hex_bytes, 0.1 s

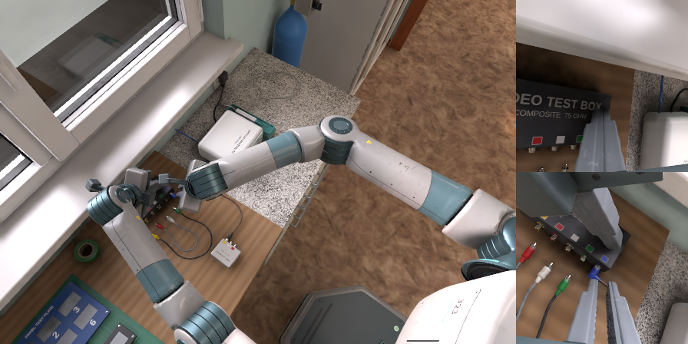R -177 890 387, -39 88 28, 20 -22 95, 12. L -251 891 408, 14 81 57, 20 -59 78, 0. Base. Camera 936, 5 89 46, 100 -5 0

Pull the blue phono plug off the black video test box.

7FD7FD8058057FC574E7A800800800800800800FFA800800800
